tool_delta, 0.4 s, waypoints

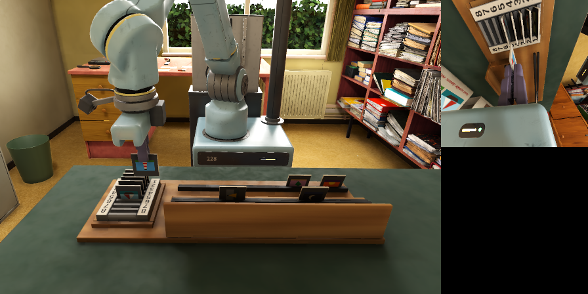R -133 227 458, 1 100 7, -1 -7 100, 2. Base. Camera 355, 1 42 91, 100 -2 0

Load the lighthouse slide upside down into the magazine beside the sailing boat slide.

R525480525498500499498 B500500500
